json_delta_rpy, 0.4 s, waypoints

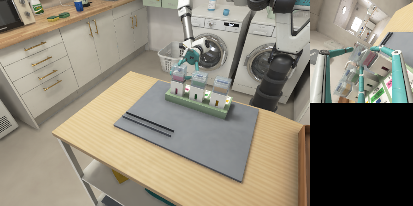R 499 -375 169, 100 8 -2, -2 0 -100, 64, tips 0 -36 199, 34 20 199, -34 20 199. Base. Camera 1164 -42 601, -63 -44 -64, -56 83 -3

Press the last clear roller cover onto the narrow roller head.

{"arm": {"position": {"x": 2.2, "y": -3.3, "z": -2.0}, "rotation": {"roll": 1.5, "pitch": 3.5, "yaw": 0.0}, "grip": 0.28, "thumb": {"thumb_x": 0.0, "thumb_y": 14.2, "thumb_z": -2.4}, "index": {"index_x": -31.8, "index_y": -12.4, "index_z": -8.0}, "middle": {"middle_x": 31.1, "middle_y": -12.2, "middle_z": -8.0}}, "base": {"forward": 0.0, "left": -0.1, "turn_left": 0.0}}
